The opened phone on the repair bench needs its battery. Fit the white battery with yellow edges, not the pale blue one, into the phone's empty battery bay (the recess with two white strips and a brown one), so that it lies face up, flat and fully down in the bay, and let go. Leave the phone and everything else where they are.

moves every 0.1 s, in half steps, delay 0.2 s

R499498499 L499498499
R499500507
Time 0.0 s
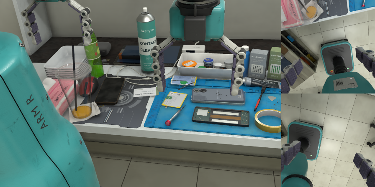C531 R517584387500600500597500477116e464493298 L446578441500600500597500477116e395493349

R498506523
R497518548500494500500
R497530578500486500494 L499496499
R496540599500474500500
R497546613500462500500
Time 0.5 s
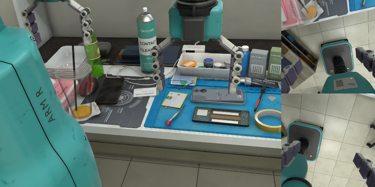C531 R516587394500600499598500480116e469492305 L446578441500600500597500477116e395493350

R496548618503454500505
R496548621503450500495
R496548621503448500500
R496548621501448501500
R496548621501448501500
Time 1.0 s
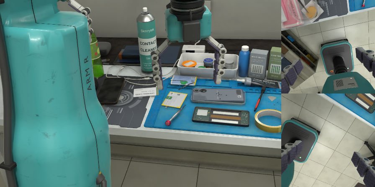C531 R516598419500600499599500512107e480493330 L446578441500600500597500477116e395493349

R496548621503448500494
R496548621503448500500
R497548619503448500500
R499548620501448499500
R499548620501448499494
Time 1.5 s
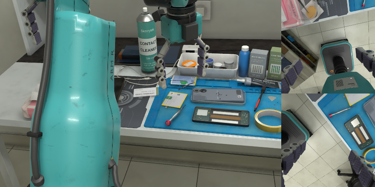C531 R515609446500600499587501549099e486503354 L446578441500600500597500477116e395493349

R496548621503448500500
R496548621503448500500
R497550619503448500500
R497556616503448500500
R498568601503456500500
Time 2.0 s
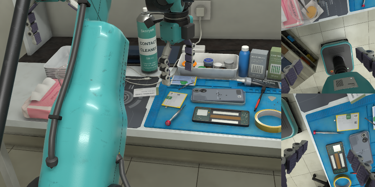C531 R515620472500600499562501579093e489521376 L446578441500600500597500477116e395493349

R498582582503464500500
R498580555503476500500
R499566528
R499542507
hold
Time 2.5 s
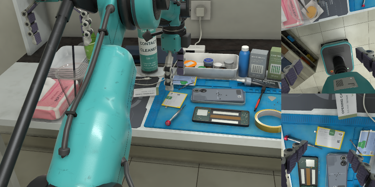C531 R514637489500600499540501592093e491542390 L446578441500600500597500477116e395493349

hold
R500496500500500500500
R500496500
hold
hold
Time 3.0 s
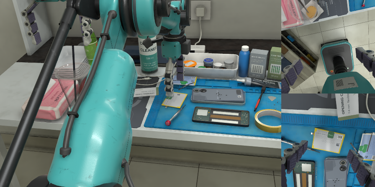C531 R514640489500600500540500592093e491543390 L445578441500600500597500477116e395493349

hold
hold
R498494496
R498492496
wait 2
R499496499
hold
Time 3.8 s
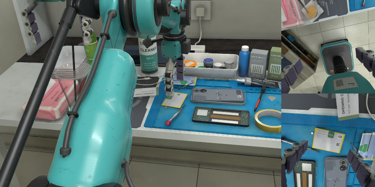C531 R514639488500600500540500592093e491542390 L446578441500600500597500477116e395493349

R499498499
R499510499
R497526497501500499500
R497544497
R498556496
R500550497501500499500
R501536499
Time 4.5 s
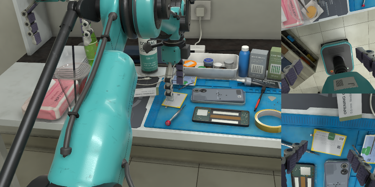C531 R514646488500600500540499592093e491545391 L445578441500600500597500477116e395493349

R500516500
R499504499
hold
hold
hold
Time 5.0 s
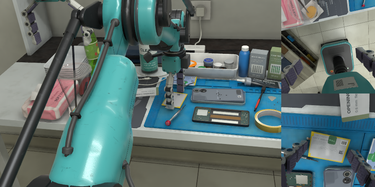C531 R514651488501600501540499592093e491548392 L445578441500600500597500477116e395493349

R499496499500500500487
hold
hold
hold
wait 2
R501492499
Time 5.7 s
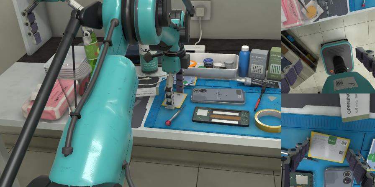C531 R514651488501600501540499592084e491548392 L446578441500600500597500477116e395493349

R500482497
R500464497
R499442499
R499434499
R499440499
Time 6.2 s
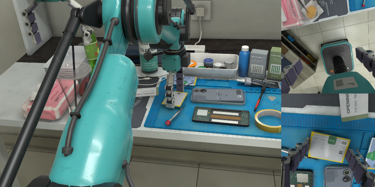C531 R514649488501600501540499592084e491546392 L446578441500600500597500477116e395493349

R499458499
R499476499
hold
hold
hold
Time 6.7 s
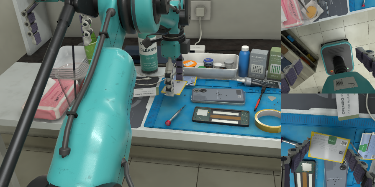C531 R514639488501600501540499592084e491541390 L445578441500600500597500477116e395493349

R508494491500504500500
R520492483500510500500
R533490473501526501500
R541490467501540501500
R545488462500556500500
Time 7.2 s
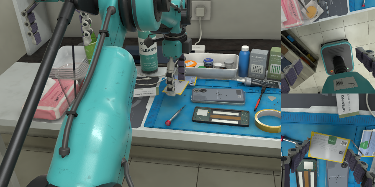C531 R517638486501600501545499589084e492539388 L445578441500600500597500477116e395493349

R546490461500564500500
R545492462499568501500
R546494461499568501500
R545496462499568501500
R546498461500568500500
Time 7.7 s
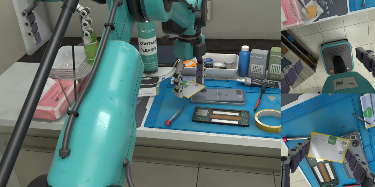C531 R527637479500600501580499560084e496535385 L446578441500600500597500477116e395493349

R546498461500568500500
R546500461500568500500
R545502462500568500500
R545506462500568500500
R545508462500564500500
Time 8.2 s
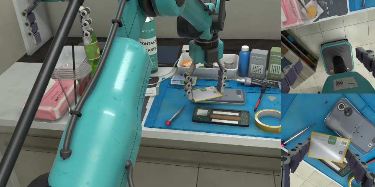C531 R537638471500600501599500513084e500531381 L446578441500600500597500477116e395493349

R542508463499558501500
R538506467499542501500
R530504473500526500500
R519502482
hold
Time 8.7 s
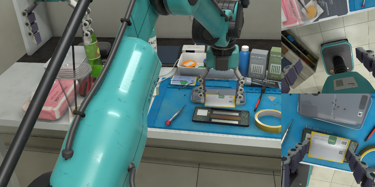C531 R546640463500600501597501475084e505531378 L446578441500600500597500477116e395493349

hold
hold
R501508493499502499500
R502522486
R502538483
R502542486
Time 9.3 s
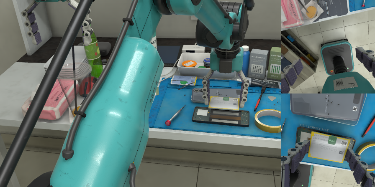C531 R547641462500600500596500473084e506531378 L446578441500600500597500477116e395493349

R501534490
R500522494
hold
R499502499
hold
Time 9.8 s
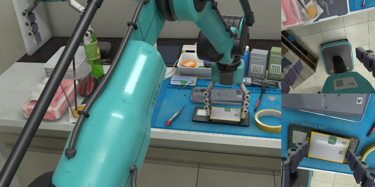C531 R548649460500600500596500472084e507534380 L446578441500600500597500477116e395493349

hold
R499496499499500499514
R499496499499500499506
hold
hold
hold
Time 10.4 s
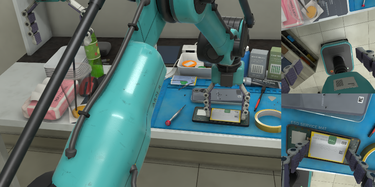C531 R548650460501600499596499472090e507534380 L446578441500600500597500477116e395493349

hold
R499484499
R499470499500500500505
R499444499
R499422499500500500515
R499406499
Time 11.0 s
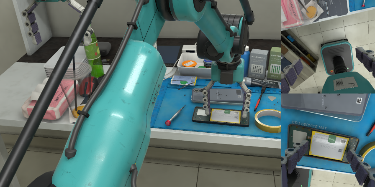C531 R548646460501600499596499472096e506532379 L446578441500600500597500477116e395493349

R497404497500500500511
R497422497
R496442499
R497468500
hold
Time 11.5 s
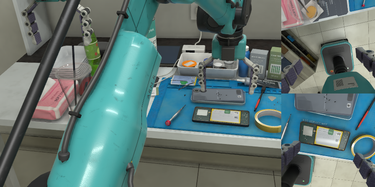C531 R548629460500600499596499472116e504524374 L446578441500600500597500477116e395493349

hold
hold
hold
hold
hold
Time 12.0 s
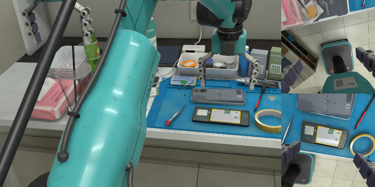C531 R548627460500600499596499472116e503524373 L446578441500600500597500477116e395493349

hold
hold
hold
hold
hold
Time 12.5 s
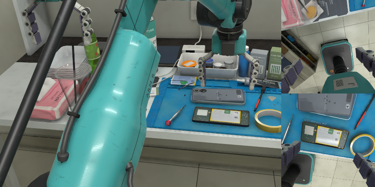C531 R548627460500600499596499472116e503524373 L446578441500600500597500477116e395493349

done
